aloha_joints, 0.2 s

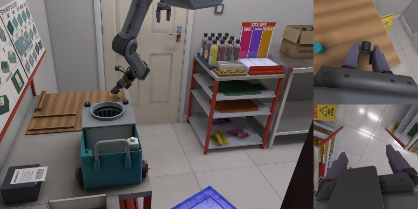R joints 101 49 -118 95 -70 6 135, 502 -329 389, 0 0 -100, 0 -100 0, 94. L joints 6 29 -78 77 50 -50 -116, 359 243 53, 61 31 -73, 43 -90 -3, 33. Torso joints 754. Base. Camera -875 1177 795, 60 -64 -48, -72 -70 4
[0.112, 0.512, -1.359, 1.340, 0.868, -0.880, -2.028, 0.35, 1.766, 0.856, -2.064, 1.663, -1.217, 0.097, 2.364, 1.00, 0.754, 0.000, 0.000, 0.000]

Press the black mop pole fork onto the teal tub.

[0.088, 0.524, -1.248, 1.396, 0.727, -0.966, -1.962, 0.22, 1.767, 0.856, -2.064, 1.663, -1.217, 0.096, 2.364, 1.00, 0.754, 0.000, 0.000, 0.000]
